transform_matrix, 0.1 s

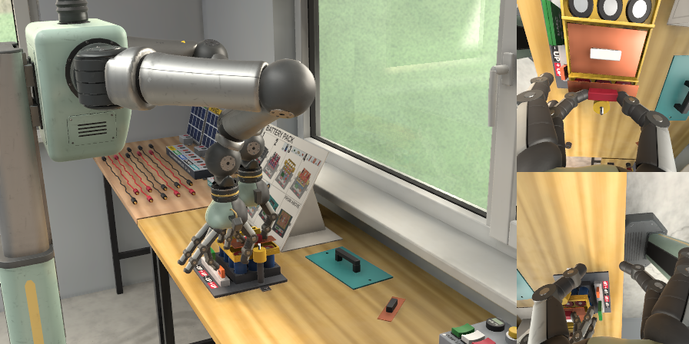R 302 -211 141, 1 -1 -100, -100 0 -1, 49, tips 0 -34 145, 23 102 129, 0 33 146, -23 103 129. L 419 -56 121, 0 0 -100, 100 0 0, 39, tips 0 29 145, 23 -78 145, 0 -27 146, -23 -78 145. Base. Camera -125 -1477 754, 35 89 -29, 92 -38 -4
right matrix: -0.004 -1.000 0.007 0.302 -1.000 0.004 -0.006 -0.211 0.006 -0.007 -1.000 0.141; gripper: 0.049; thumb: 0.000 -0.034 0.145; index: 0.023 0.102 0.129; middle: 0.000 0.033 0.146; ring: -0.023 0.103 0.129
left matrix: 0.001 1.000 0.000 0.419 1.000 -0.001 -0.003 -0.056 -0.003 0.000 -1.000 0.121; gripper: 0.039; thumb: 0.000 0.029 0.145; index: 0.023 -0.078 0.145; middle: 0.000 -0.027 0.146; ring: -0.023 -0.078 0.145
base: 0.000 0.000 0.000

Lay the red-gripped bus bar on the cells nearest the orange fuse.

right matrix: -0.004 -1.000 0.007 0.301 -1.000 0.003 -0.008 -0.210 0.008 -0.007 -1.000 0.140; thumb: 0.000 -0.035 0.145
left matrix: 0.001 1.000 -0.001 0.419 1.000 -0.001 -0.002 -0.055 -0.002 -0.001 -1.000 0.121; gripper: 0.024; thumb: 0.000 0.018 0.142; middle: 0.000 -0.011 0.142
